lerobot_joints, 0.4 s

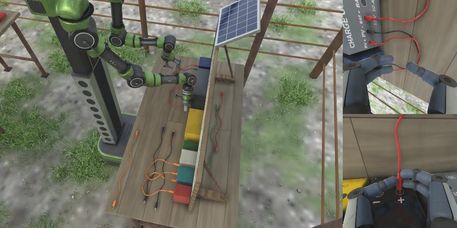R joints -28 24 52 -31 -91 -63, 533 -31 902, -1 10 -99, -8 99 10, 6, tips 0 -13 127, 12 9 130, -12 11 131. L joints 3 -15 111 -2 -109 -3, 400 243 972, 44 2 -90, -90 1 -44, 24, tips 0 21 130, 12 -20 131, -12 -20 131. Torso joints 838. Base. Camera 627 -995 2248, -11 55 -83, 98 21 0
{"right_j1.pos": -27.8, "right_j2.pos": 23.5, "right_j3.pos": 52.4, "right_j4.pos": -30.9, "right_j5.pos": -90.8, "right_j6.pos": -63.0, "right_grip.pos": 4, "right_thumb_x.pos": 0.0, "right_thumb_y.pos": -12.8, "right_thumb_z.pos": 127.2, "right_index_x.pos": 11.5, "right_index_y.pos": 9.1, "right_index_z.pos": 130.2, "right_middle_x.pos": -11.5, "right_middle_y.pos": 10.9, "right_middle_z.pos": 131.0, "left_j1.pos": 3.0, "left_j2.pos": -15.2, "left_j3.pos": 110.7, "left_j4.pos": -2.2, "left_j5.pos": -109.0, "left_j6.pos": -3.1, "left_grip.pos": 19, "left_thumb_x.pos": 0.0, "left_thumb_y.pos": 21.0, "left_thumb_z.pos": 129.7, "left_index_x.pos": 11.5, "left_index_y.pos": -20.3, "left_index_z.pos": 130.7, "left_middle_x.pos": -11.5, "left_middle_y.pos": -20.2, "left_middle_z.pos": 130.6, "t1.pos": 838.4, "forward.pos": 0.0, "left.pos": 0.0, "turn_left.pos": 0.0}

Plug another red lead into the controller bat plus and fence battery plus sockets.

{"right_j1.pos": -27.5, "right_j2.pos": 24.8, "right_j3.pos": 50.4, "right_j4.pos": -31.0, "right_j5.pos": -90.1, "right_j6.pos": -62.9, "right_grip.pos": 0, "right_thumb_x.pos": 0.0, "right_thumb_y.pos": -2.8, "right_thumb_z.pos": 121.2, "right_index_x.pos": 11.5, "right_index_y.pos": 0.2, "right_index_z.pos": 125.2, "right_middle_x.pos": -11.5, "right_middle_y.pos": 0.9, "right_middle_z.pos": 125.0, "left_j1.pos": 3.1, "left_j2.pos": -15.0, "left_j3.pos": 110.5, "left_j4.pos": -2.2, "left_j5.pos": -109.0, "left_j6.pos": -3.2, "left_grip.pos": 19, "left_thumb_x.pos": 0.0, "left_thumb_y.pos": 20.9, "left_thumb_z.pos": 129.7, "left_index_x.pos": 11.5, "left_index_y.pos": -20.5, "left_index_z.pos": 130.9, "left_middle_x.pos": -11.5, "left_middle_y.pos": -20.9, "left_middle_z.pos": 130.6, "t1.pos": 838.4, "forward.pos": 0.1, "left.pos": 0.0, "turn_left.pos": 0.0}
